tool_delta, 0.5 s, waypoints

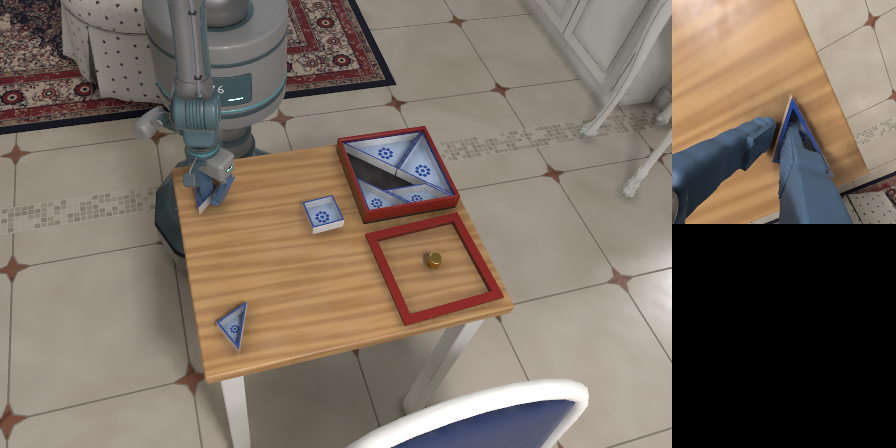R -179 991 761, 0 100 0, -87 0 49, 12. Base. Camera 1007, 8 81 58, 100 -9 0

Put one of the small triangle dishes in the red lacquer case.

R500500500500500499488
